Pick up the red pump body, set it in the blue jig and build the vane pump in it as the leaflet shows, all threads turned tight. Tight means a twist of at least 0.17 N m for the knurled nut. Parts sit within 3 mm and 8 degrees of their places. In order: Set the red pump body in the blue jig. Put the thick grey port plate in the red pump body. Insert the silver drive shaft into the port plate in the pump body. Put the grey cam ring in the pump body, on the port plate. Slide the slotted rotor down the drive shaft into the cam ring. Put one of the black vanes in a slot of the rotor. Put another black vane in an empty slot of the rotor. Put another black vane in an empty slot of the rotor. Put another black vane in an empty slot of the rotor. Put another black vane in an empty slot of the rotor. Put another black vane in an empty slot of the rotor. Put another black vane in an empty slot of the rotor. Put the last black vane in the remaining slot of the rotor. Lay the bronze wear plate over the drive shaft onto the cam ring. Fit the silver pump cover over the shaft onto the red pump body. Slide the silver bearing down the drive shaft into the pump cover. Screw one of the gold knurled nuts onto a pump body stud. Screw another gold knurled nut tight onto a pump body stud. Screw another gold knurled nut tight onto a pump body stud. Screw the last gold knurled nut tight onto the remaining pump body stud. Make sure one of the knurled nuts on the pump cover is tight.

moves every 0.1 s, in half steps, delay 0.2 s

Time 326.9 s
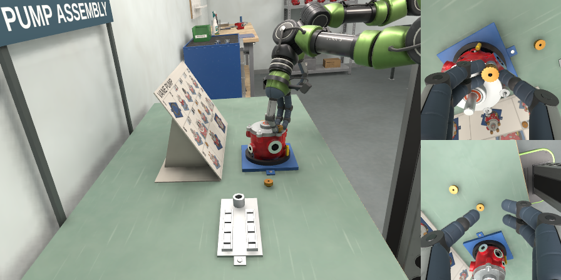C525 R561581523500600500593500464030t500476646i512523647m488523646e662520532 L536590453500600500427500432015t500517645i512485646m488486646e604530399

L503498500502640501500
L503498500502630501500
L503498500502616501500t500491497i500507497m500506498
L501496498502556504500t500496499i500503499m500502499
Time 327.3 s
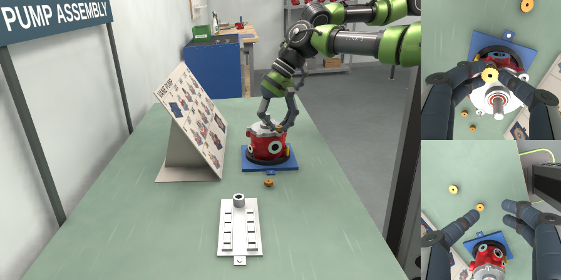C525 R561581523500600500593500464030t500476646i512523647m488523646e662520532 L536590453502600499400502506014t500517644i512486646m488487645e614526392

L501496498503486503500t500501500i500499500m500499500
L500498497502424501500t500502500i500498500m500498500
L500498497502388501500t500502500i500496500m500497500
L498500499500368503500t500502499m500497500
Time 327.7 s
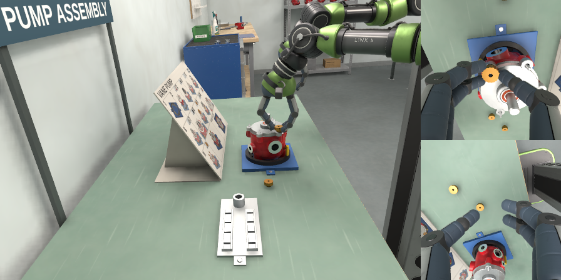C525 R561581523500600500593500464030t500476646i512523647m488523646e662520532 L537590453501600500401501516018t500520645i512485646m488485646e616525392

L497498500500358503500
L499498502499354502500t500497501i500502501m500501501
L500498500500354500500t500498502m500502501
L502498501498382499500t500498501
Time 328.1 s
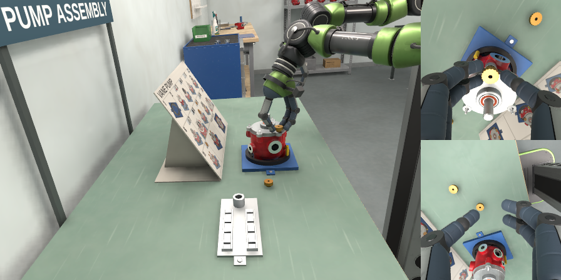C525 R561581522500600500593500464030t500476646i512523647m488523646e662520532 L536590453500600501419500442022t500521644i512482646m488482646e606529397

L500498500498466499500i500502500m500501500
L500500500497554497500t500494498i500505498m500505498
L500500500498614499500t500491496i500508497m500507497
L501500498498636499500t500494498i500506498m500505499
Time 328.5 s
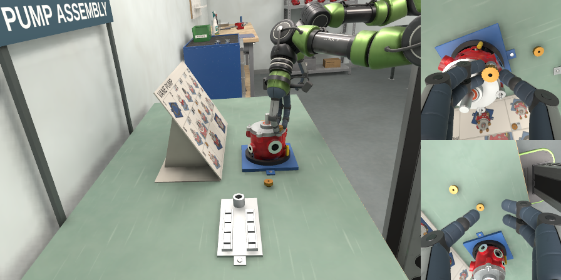C525 R561582523500600500593500464030t500476646i512523647m488523646e662520532 L536590453500600500443500418017t500518645i512484647m488485646e602530402

L503498500500642500500t500493498i500507498m500504499
L503498500502642501500t500492497i500508497m500506498
L503498500502632501500t500491496i500508497
L501498498503622503500t500490496m500506498
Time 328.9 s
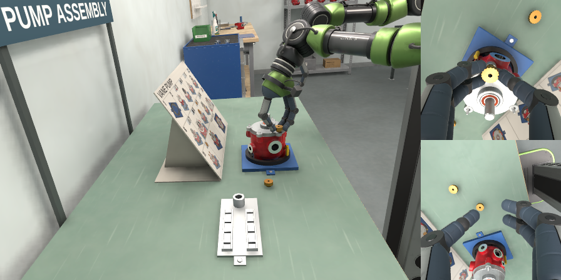C525 R561581523500600500593500464030t500476646i512523647m488523646e662520532 L536590453502600499401502483014t500518645i512486646m488486646e611527393

L500498500502570504500t500495499i500503499m500503499
L501498498502498504500t500500501i500499500m500499500
L501498498502436501500t500502500i500498500m500498500
L500500497502394501500t500503500i500497500m500497500
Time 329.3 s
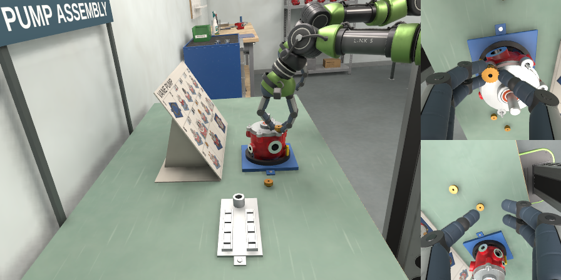C525 R561581523500600500593500464030t500476646i512523647m488523646e662520532 L536590453500600499404500529016t500518645i512485646m488486646e617525392

L497500497502370501500t500503499i500496500m500496500
L497498500500360503500
L497498500499356502500t500496501i500502501m500501501
L499498502499354502500t500497501
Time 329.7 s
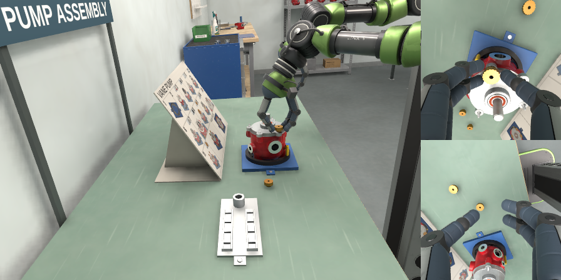C525 R561581522500600500593500464030t500476646i512523647m488523646e662520532 L536590453500600501407501464023t500522645i512482646m488482646e609528394

L502498501497362500500t500496500i500503500
L502498501498400499500i500502499m500502499
L500498500t500494498i500505498m500505498
Lt500490496i500508497m500508497
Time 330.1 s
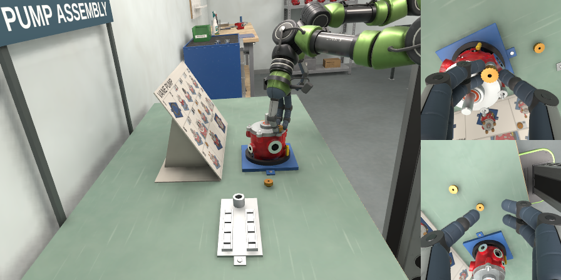C525 R561581523500600500593500464030t500476646i512523647m488523646e662520532 L536590453499600500459500409018t500519645i512484647m488484647e601531404

Lt500489496i500508497m500508497
Lt500491496
Lt500490496i500510496m500509497
L502498501500524500500t500493498i500507498m500506498
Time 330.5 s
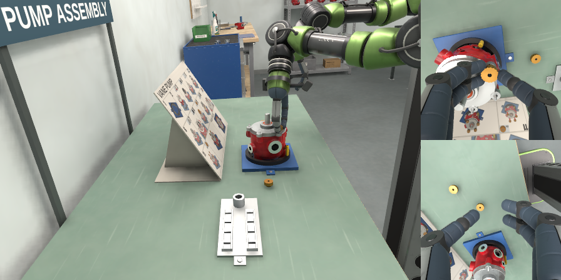C525 R561581523500600500593500464030t500476646i512523647m488523646e662520532 L536590453500600500466500406014t500517644i512485646m488485646e600531405

L502498501500568500500
L502498501500610500500
L500498500500634500500
L500498500499642502500
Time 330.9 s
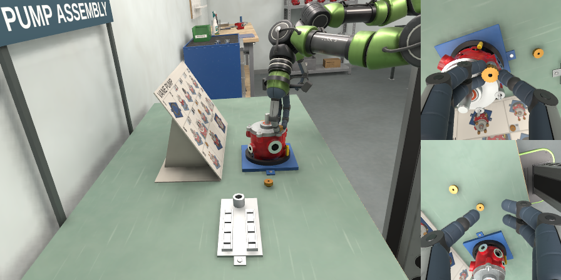C525 R561581523500600500593500464030t500476646i512523647m488523646e662520532 L536590453501600500440500420015t500517645i512485646m488486646e602530401

L501500498500644503500
L503500500502638501500
L503498500502628501500t500491496i500507497m500506498
L502498501502610501500t500493498i500506498m500504499
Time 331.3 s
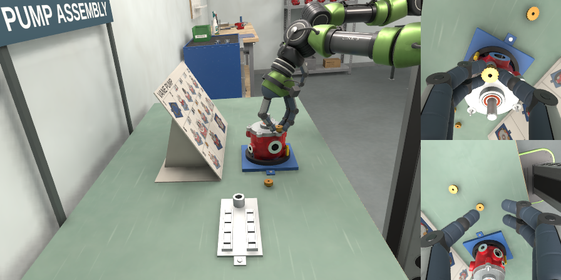C525 R561581523500600500593500464030t500476646i512523647m488523646e662520532 L536590453501600499401501490014t500517645i512486646m488486646e612527393

L501498498503550503500t500497499i500502499m500501499
L501498498503478503500t500501500i500499500m500499500
L501500498502418501500t500502500i500498500m500498500
L498500499502384501500t500503500i500496500m500497500
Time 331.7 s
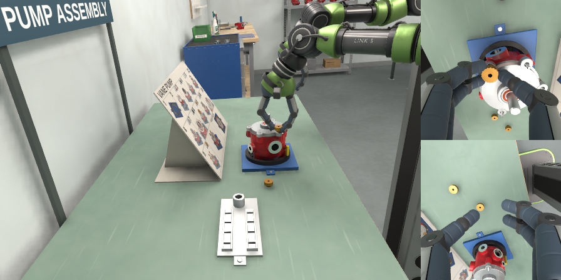C525 R561581523500600500593500464030t500476646i512523647m488523646e662520532 L536590453500600499404500527016t500519645i512485646m488485646e617525392

L498500499500366503500t500503500i500495500m500496500
L497498500499358502500
L497498500499354502500t500496500i500502500m500502500
L500498500499354502500i500504500
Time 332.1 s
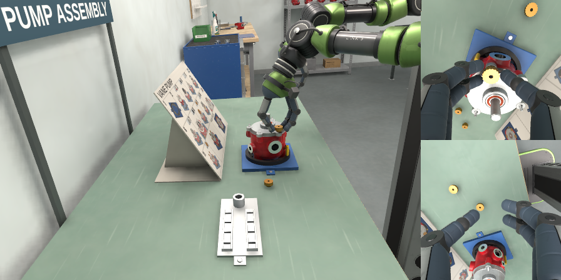C525 R561581523500600500593500464030t500476646i512523647m488523646e662520532 L536590453500600501409500458024t500522645i512481646m488481646e608528395

L501498498497390500500t500495500
L500498500498476499500i500501500m500501500
L500500500497560497500t500494498i500504499m500504499
L502500501498616499500t500490495i500508497m500508497
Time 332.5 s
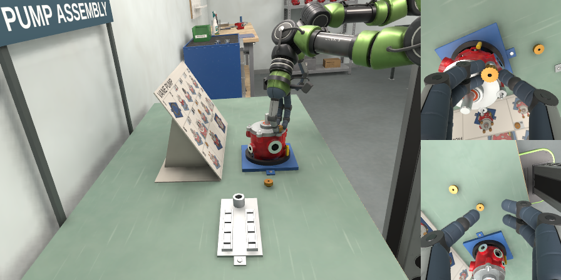C525 R561581523500600500593500464030t500476646i512523647m488523646e662520532 L536590453499600500451500413017t500518646i512484647m488483646e602531403

L503500500498638499500t500489495i500510496m500508497
L503498500500644500500t500489496i500510497m500508498
L503498500500642500500
L503498500502632501500
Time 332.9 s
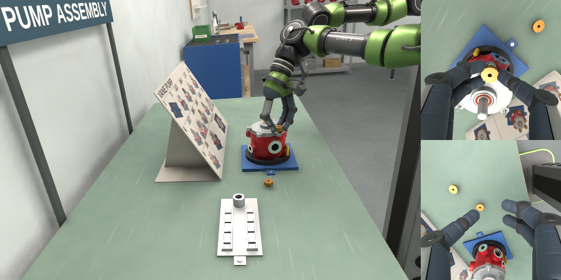C525 R561581522500600500593500464030t500476646i512523647m488523646e662520532 L536590453501600499406501466014t500517644i512485646m488486645e608528395

L503498500502618501500t500490496i500508497m500506498
L501498498503562503500t500495498i500503499m500502499
L501498498503492503500t500500499i500499500m500499500
L500498497503430503500t500502500i500498500m500498500
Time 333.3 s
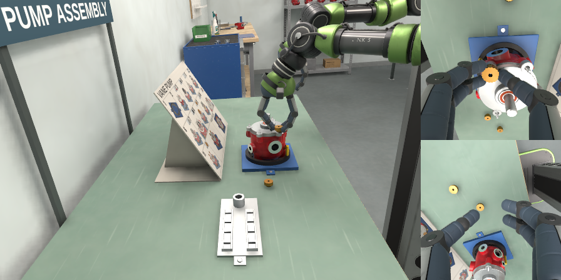C525 R561581523500600500593500464030t500476646i512523647m488523646e662520532 L536590453501600499405501531014t500517645i512485646m488487646e617525392

L500498497502390501500t500502500i500497500m500497500
L498498499500368503500t500503500i500496500m500496500
L497498500499358502500
L497498500499356502500t500501500i500500501m500499500
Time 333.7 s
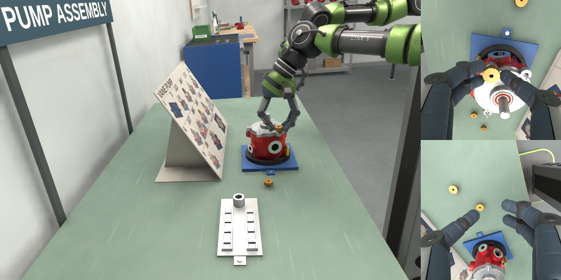C525 R561581523500600500593500464030t500476646i512523647m488523646e662520532 L537590453500600500404501471022t500521645i512482646m488483646e611527393

L500498500499356502500t500495499i500505499m500504499
L502498501497376500500t500497501i500503500m500503501
L502498501498456499500t500497501i500502500
L500500500498544499500i500499500m500499500
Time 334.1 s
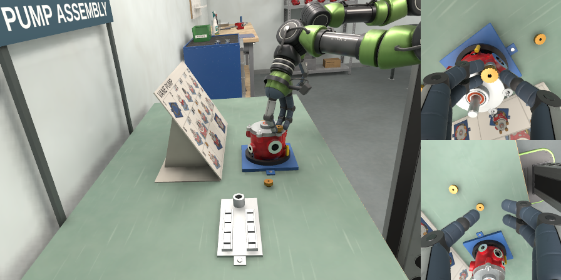C525 R561581523500600500593500464030t500476646i512523647m488523646e662520532 L536590453499600501446500416018t500519645i512484646m488484646e602530402

L500500500498610499500t500497499i500503499m500502499
L501500498498636499500t500495497i500505498m500504498
L501498498500644500500t500494497i500506498m500505498
L500498500500642500500t500493497i500507498m500505498
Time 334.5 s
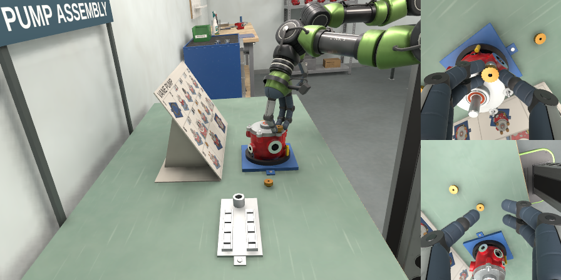C525 R561581523500600500593500464030t500476646i512523647m488523646e662520532 L536590453500600500417500443017t500518645i512484646m488485646e606529397

L502498501502634501500t500492497i500507498m500506498
L502498501502622501500t500490497i500507498m500506498
L500498500503576503500t500495498i500503499m500503499
L500498500503506503500t500499500i500499500m500499500
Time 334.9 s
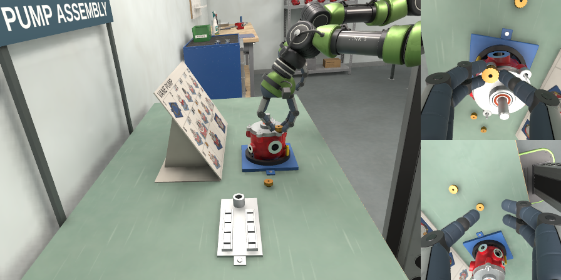C525 R561581523500600500593500464030t500476646i512523647m488523646e662520532 L536590453502600499402502518015t500518645i512486646m488486645e616525392

L500498500503442503500t500502500i500498500m500498500
L500498500502396501500t500503500i500497500m500497500
L498498499500372503500t500503500i500497500m500497500
L497498500500360503500m500497500
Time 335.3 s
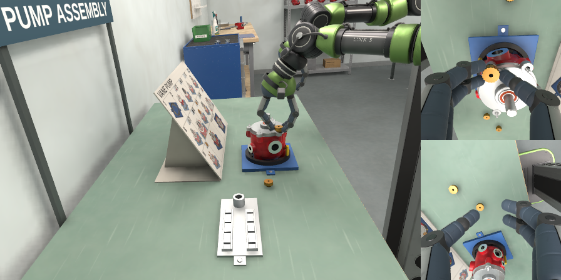C525 R561581523500600500593500464030t500476646i512523647m488523646e662520532 L537590453501600500400501504020t500521645i512484646m488484646e614526392

L498498499499356502500t500498501i500502501m500501501
L500498500499354502500t500496501m500503501
L500498500497364500500i500502500m500503501
L500498500497438500500t500499499i500502499m500500499
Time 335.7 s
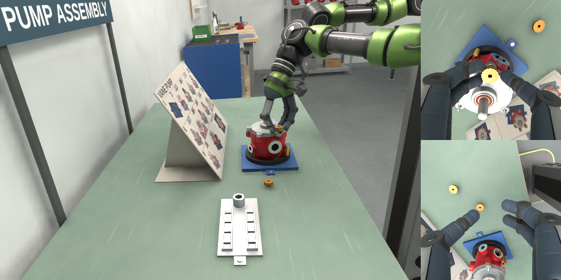C525 R561581523500600500593500464030t500476646i512523647m488523646e662520532 L536590453500600501428500430020t500520646i512484647m488483647e605529399

L500498500498528499500t500495497i500505498m500503498
L500500500500600497500t500492496i500507497m500506497
L501500498498632499500t500495498i500505498m500503499
L501498498500642500500t500494498i500506498m500503499
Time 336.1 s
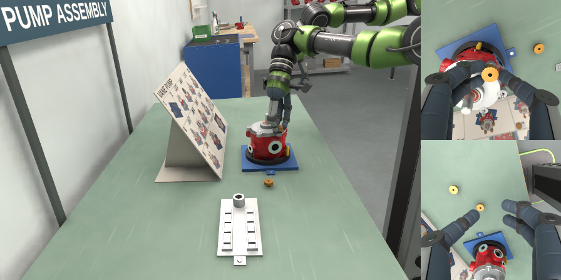C525 R561582523500600500593500464030t500476646i512523647m488523646e662520532 L536590453500600500434500425015t500518644i512485646m488485645e603530400

L502498501500644500500t500493498i500507498m500504499
L502498501502636501500t500492497i500508497m500505498
L503498500502626501500t500491497i500508497m500506498
L500498500503590503500t500494498i500505498m500503499
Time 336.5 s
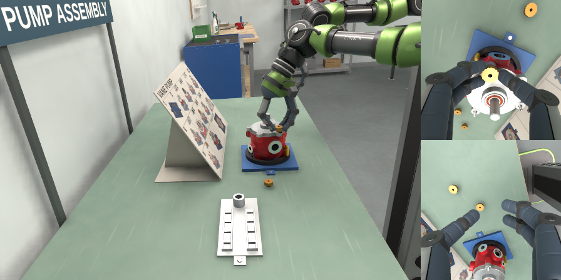C525 R561581523500600500593500464030t500476646i512523647m488523646e662520532 L536590453502600499400502506014t500518644i512486646m488486645e613526393

L501498498503520503500t500499500i500501500m500500501
L501498498503452503500t500501500i500498500m500498500
L501498498502402501500t500503500i500497500m500497500
L498500499500376503500t500502500i500496500m500496500
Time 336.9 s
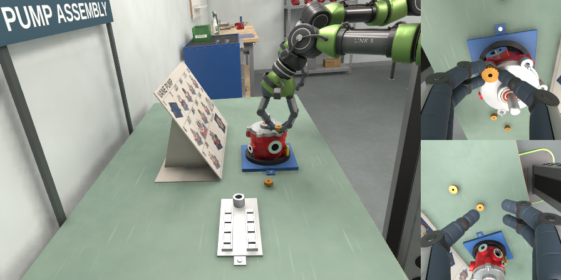C525 R561581523500600500593500464030t500476646i512523647m488523646e662520532 L537590453501600500402501522017t500519645i512485646m488485646e617525392

L497500500499362502500m500497500
L497498500499356502500t500502500i500501500m500499501
L499498502499356502500t500499500i500501500
L500498500499358502500t500501501i500500501m500499501
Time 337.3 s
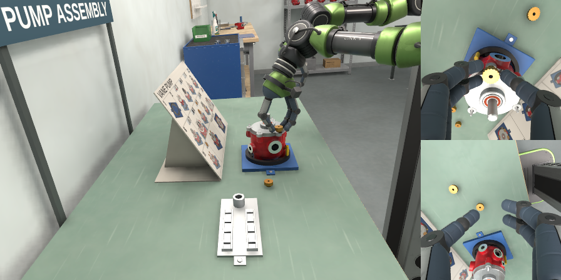C525 R561581522500600500593500464030t500476646i512523647m488523646e662520532 L536590453500600501413501450023t500522645i512482646m488482646e607528396

L500498500497422500500t500496500i500502500m500503500
L500498500498512499500t500496500i500502500m500503500
L501500498497590497500t500495500
L501500498498628499500t500498499i500503499m500502499
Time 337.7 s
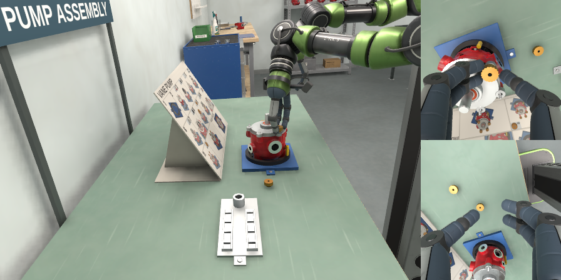C525 R561582523500600500593500464030t500476646i512523647m488523646e662520532 L536590453499600500449500414019t500519645i512483647m488483646e602531402

L501498498500640500500t500494497i500506498m500504498
L503498500500644500500t500490495i500510496m500508497
L502498501502638501500t500490496i500509497
L502498501502628501500m500508498
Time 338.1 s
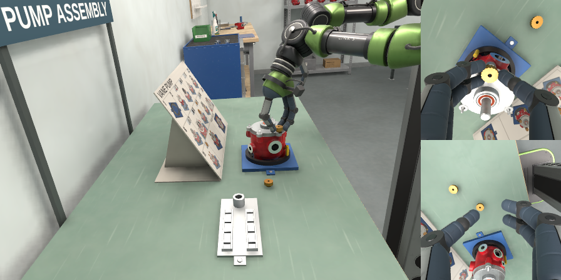C525 R561581522500600500593500464030t500476646i512523647m488523646e662520532 L536590453501600499404501473015t500517644i512486646m488486646e610527394

L500498500503602503500t500493498i500505499m500505499
L500498500503534503500t500498500i500501500m500501500
L501498498503464503500t500501500i500499500m500499500
L500498500502410501500t500502500i500498500m500497500
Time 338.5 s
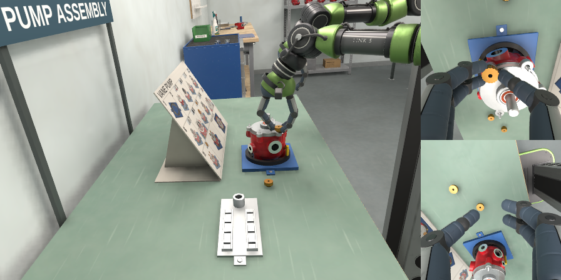C525 R561581523500600500593500464030t500476646i512523647m488523646e662520532 L536590453501600499405501532015t500518644i512486646m488486646e618525392

L498498499502380501500t500502499i500496499m500497499
L497498500499364502500i500497500
L497498500499358502500i500498500m500498500
L499498502499354502500t500498501i500502501m500502501
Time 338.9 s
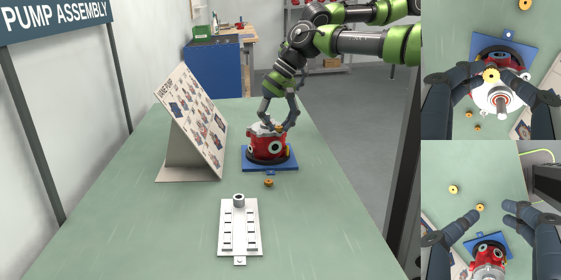C525 R561581523500600500593500464030t500476646i512523647m488523646e662520532 L537590453501600500404501473021t500521644i512483645m488483645e610527393

L500498500499354502500i500502501
L503498500497380500500
L501498498498424499500t500497500
Lt500497499i500503499m500503499
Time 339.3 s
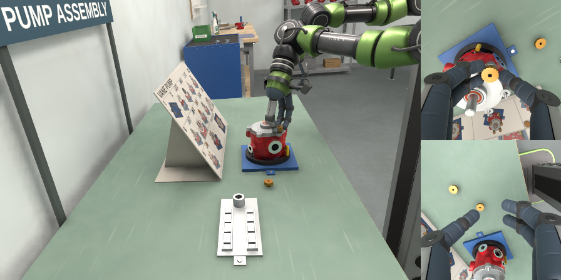C525 R561581523500600500593500464030t500476646i512523647m488523646e662520532 L536590453499600501453500412018t500519645i512484647m488484646e601531403

Lt500492497i500506497m500506497
L500500500498498499500t500489495i500510496m500510496
Lt500490496
hold
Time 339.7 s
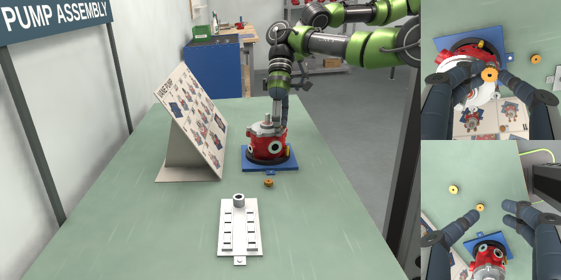C525 R561581523500600500593500464030t500476646i512523647m488523646e662520532 L536590453499600500467500406015t500517644i512485646m488485646e600531405

L500498500500508500500t500494498i500507498m500507498
L500498500500546500500i500506498m500506498
L500498500500590500500
L500500500500624500500
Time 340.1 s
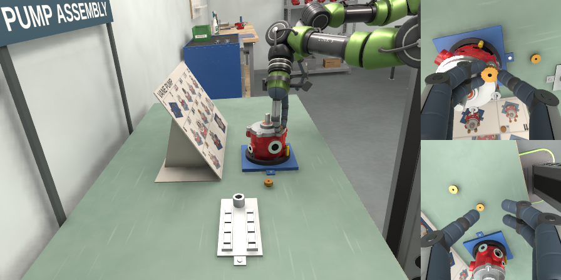C525 R561581523500600500593500464030t500476646i512523647m488523646e662520532 L536590453500600500460500408015t500517644i512485646m488485646e600531404

L501500498500640500500
L501498498500644500500i500507498
L502498501502642501500t500492497i500508497m500507498
L502498501502634501500t500491497i500508497m500508498
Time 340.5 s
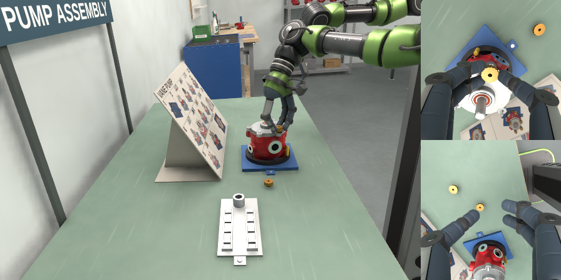C525 R561581523500600500593500464030t500476646i512523647m488523646e662520532 L536590453501600499408501460015t500517644i512486646m488486646e608528395

L503500500502624501500t500490496i500508497
L500498500503582503500t500494499i500504499m500504499
L501498498503512503500t500499500i500501500m500500499
L501498498502446501500t500501500i500498500m500498500
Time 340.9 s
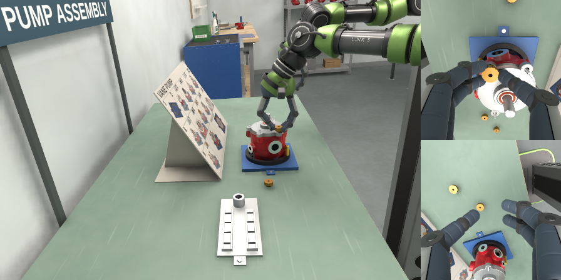C525 R561581523500600500593500464030t500476646i512523647m488523646e662520532 L536590453501600499404501529014t500517644i512486646m488486646e617525392

L501500498502398501500t500503500i500497500m500497500
L498500499502374501500t500502499i500496500m500497500
L498500499500362503500
L497498500499356502500t500499501i500502501m500502501
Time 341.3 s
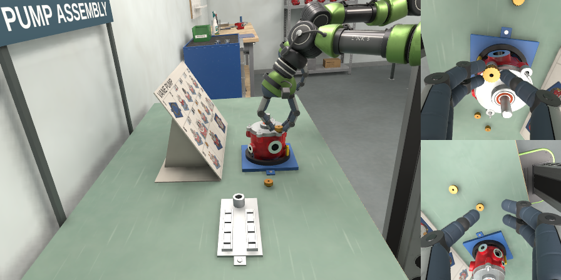C525 R561581523500600500593500464030t500476646i512523647m488523646e662520532 L537590453501600500401501487021t500521645i512483646m488483646e612526392

L500498500497354500500t500498501
L500498500497360500500t500497501m500502500
L500498500497430500500t500498500
L500498500498520499500t500498499i500503499m500504499
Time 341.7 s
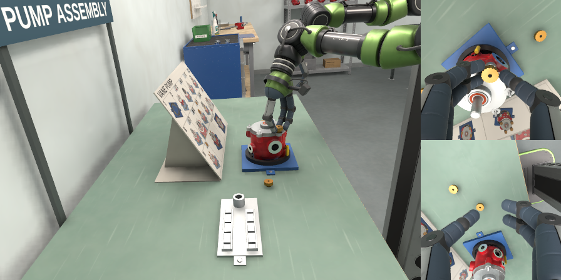C525 R561581523500600500593500464030t500476646i512523647m488523646e662520532 L536590453499600501442500419018t500519645i512484647m488484647e603530401

L500500500498594499500t500494497i500507497m500507498
L501500498498630499500t500490496i500510496m500509497
L501498498500642500500m500507497
L501498498500644500500i500510496m500507497
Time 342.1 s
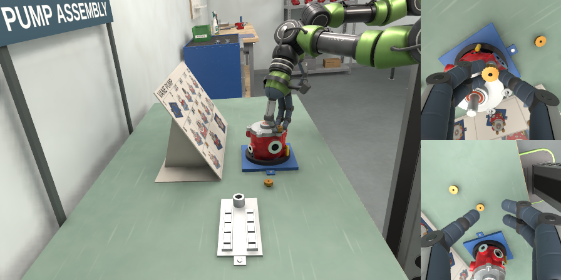C525 R561581523500600500593500464030t500476646i512523647m488523646e662520532 L536590453500600500421500438014t500517644i512485647m488487646e605529398

L501498498502636501500t500491496
L501498498502626501500
L500498500503596503500t500494498i500506498m500504499
L501498498502528504500t500498500i500501500m500501500
